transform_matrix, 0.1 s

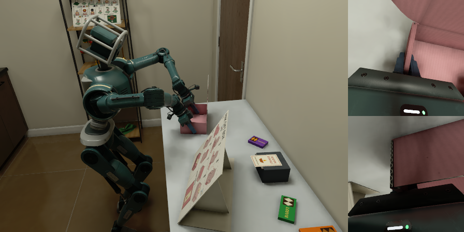R 498 -117 24, 51 -8 -85, 13 99 -1, 10. L 529 101 29, 53 -2 -85, -12 -99 -5, 12. Base. Camera 437 -1374 826, -3 87 -49, 100 1 -5
right matrix: -0.849 0.127 0.513 0.498 0.101 0.992 -0.078 -0.117 -0.519 -0.014 -0.855 0.024; gripper: 0.010
left matrix: 0.841 -0.122 0.527 0.529 -0.132 -0.991 -0.018 0.101 0.524 -0.055 -0.850 0.029; gripper: 0.012
base: 0.000 0.000 0.000

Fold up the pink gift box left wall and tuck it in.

right matrix: -0.841 0.140 0.522 0.497 0.102 0.990 -0.100 -0.118 -0.531 -0.031 -0.847 0.012; gripper: 0.009
left matrix: 0.846 -0.114 0.521 0.530 -0.147 -0.989 0.024 0.102 0.513 -0.097 -0.853 0.009; gripper: 0.011
